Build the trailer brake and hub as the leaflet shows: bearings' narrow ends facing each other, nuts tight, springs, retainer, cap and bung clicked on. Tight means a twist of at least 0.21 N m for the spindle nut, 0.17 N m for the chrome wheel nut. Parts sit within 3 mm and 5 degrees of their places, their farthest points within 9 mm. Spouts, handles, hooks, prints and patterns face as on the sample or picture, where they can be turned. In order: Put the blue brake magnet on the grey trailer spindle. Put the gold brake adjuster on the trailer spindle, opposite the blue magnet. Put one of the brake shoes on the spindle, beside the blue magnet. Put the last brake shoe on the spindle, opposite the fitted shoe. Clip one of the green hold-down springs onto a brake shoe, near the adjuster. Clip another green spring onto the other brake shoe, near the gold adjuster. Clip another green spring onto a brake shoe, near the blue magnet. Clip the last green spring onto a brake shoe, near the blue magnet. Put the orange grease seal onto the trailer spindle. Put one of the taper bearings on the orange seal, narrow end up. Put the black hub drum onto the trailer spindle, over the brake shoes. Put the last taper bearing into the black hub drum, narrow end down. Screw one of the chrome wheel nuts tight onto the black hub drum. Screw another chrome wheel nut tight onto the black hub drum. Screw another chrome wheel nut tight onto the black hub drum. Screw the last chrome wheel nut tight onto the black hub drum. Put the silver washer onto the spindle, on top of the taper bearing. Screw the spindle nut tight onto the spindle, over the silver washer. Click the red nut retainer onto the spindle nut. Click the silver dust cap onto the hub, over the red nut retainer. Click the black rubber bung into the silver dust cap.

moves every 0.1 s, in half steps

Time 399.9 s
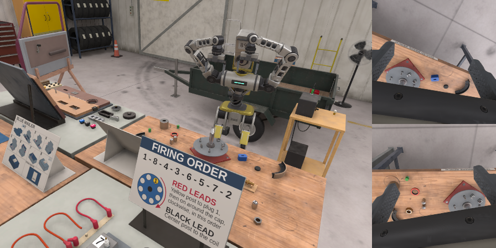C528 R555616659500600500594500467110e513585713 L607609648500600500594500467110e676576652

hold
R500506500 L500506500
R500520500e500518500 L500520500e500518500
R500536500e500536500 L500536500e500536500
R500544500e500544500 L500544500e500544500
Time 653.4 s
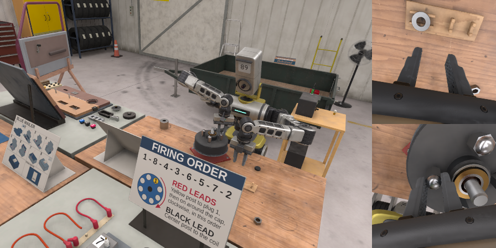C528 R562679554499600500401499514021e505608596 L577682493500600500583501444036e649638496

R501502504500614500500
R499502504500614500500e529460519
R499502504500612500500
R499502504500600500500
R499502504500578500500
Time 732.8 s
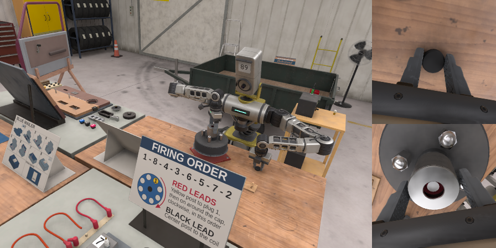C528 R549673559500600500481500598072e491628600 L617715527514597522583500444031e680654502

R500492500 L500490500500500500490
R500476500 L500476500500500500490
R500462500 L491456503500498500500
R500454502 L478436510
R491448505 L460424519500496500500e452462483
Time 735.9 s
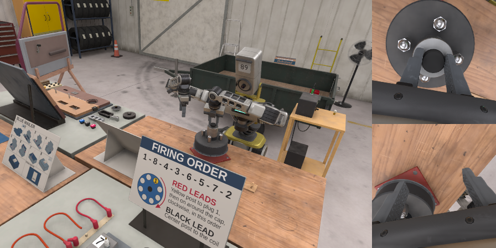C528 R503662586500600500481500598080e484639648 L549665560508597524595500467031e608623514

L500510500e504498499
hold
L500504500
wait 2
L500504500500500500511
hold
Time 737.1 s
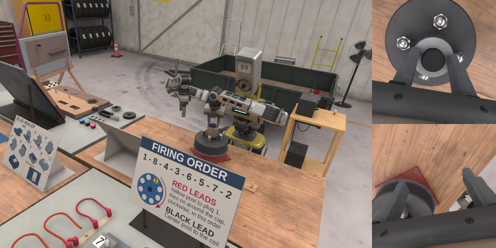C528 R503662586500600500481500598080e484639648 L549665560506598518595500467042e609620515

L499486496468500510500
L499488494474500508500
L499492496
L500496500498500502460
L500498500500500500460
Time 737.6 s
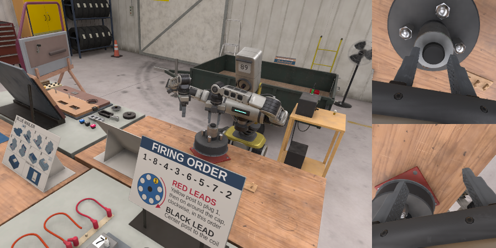C528 R503662586500600500481500598080e484639648 L549662559500600500594500467027e609614519

L500500500500500500473
hold
L500504500
L500510500
L500518500
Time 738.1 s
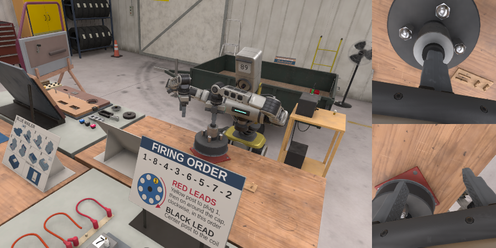C528 R503662586500600500481500598080e484639648 L549663559500600500594500467000e609614519

L500520500
L500528500
L500534500
L500536500
hold
L500526498
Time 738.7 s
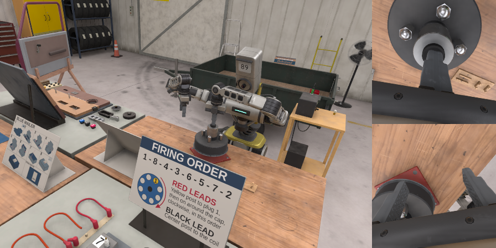C528 R503662586500600500481500598080e484639648 L549664559499600500595501468000e609614519

L500510500
L500502500500500498540
L500498500500500500540
L500504500500500500535
L500512500
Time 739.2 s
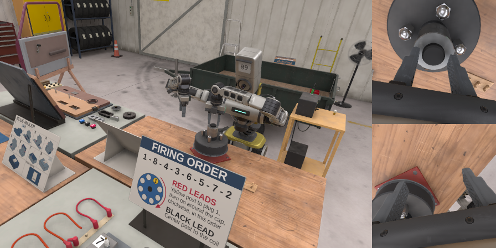C528 R503662586500600500481500598080e484639648 L549664559500600500595500468042e609615519

L500516500
hold
L500502500500500500460
L500500500500500500460
L500500498500500500490
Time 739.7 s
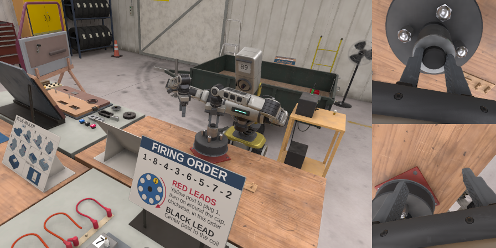C528 R503662586500600500481500598080e484639648 L549666559500600500595500468032e609615518

L500500498500500500490
L502500498500500500490
L502498498
L502496498
hold
hold
L502496498500500500510
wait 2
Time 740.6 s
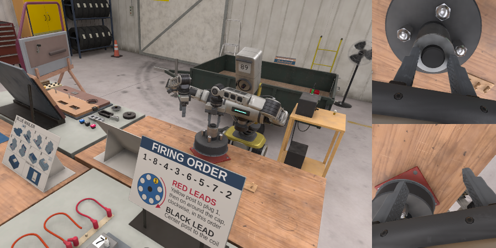C528 R503662586500600500481500598080e484639648 L549665559500600500595500468041e609615518

hold
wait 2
L500486500
L500470500
L507456495e513478508
L519450487
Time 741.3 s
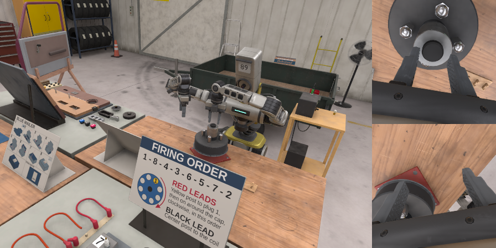C528 R503662586500600500481500598080e484639648 L550659558500600500595500468041e610613519

L544456469
L565470453
L577486445
L581496443500500500538e585508458
L581504443e588514463
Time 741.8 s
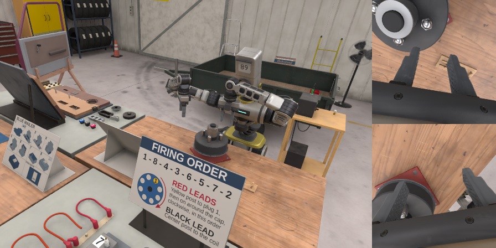C528 R503662586500600500481500598080e484639648 L567652546499600500595501468047e629612510

L581508443e587522467
L581512443e588528473
L581514445e587530479
L577520447e584536483
L568524451e577536489
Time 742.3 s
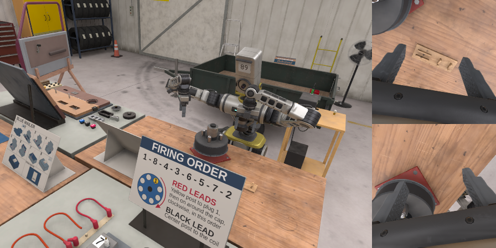C528 R503662586500600500481500598080e484639648 L589656531499600500595501468079e654620503

L549526464
L530526479
L514518490
L505510497
hold
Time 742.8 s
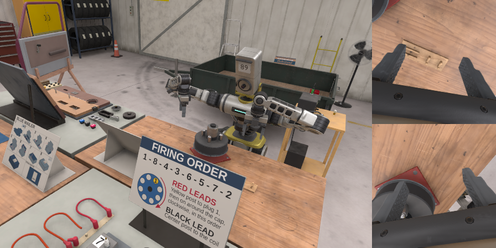C528 R503662586500600500481500598080e484639648 L597662525499600500595501467079e663626502

L500502500
hold
hold
hold
hold
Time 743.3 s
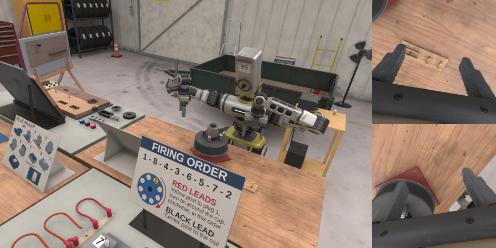C528 R503662586500600500481500598080e484639648 L597662525500600500595500468079e663626502

hold
hold
hold
hold
hold
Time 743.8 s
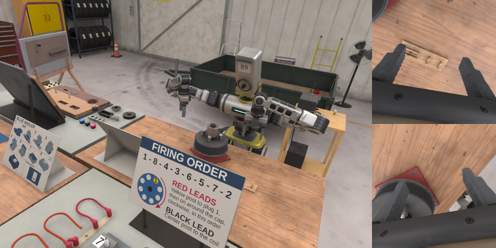C528 R503662586500600500481500598080e484639648 L597662525500600500595500468079e663626502

done
